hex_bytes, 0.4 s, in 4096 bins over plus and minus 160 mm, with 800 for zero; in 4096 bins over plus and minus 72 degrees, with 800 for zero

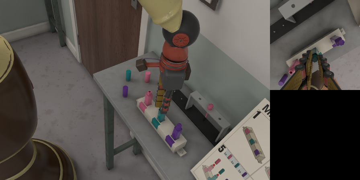R 127 620 478, 1 100 -1, 5 -1 -100, 13. Base. Camera 729, 5 76 65, 100 -7 0

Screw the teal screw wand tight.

80B8018017FF7F5806CAD800800800
